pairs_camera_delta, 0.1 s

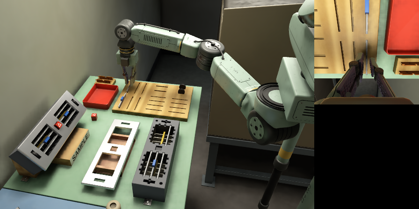R -128 -111 1255, 2 80 61, -98 -11 17, 15. Base. Camera 706, -2 -80 -61

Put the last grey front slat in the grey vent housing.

position x=+0 y=+7 z=+5 rotation rx=-0.4 ry=+0.2 rz=+0.4 | base forward=+0 left=+0 turn_left=+0.0
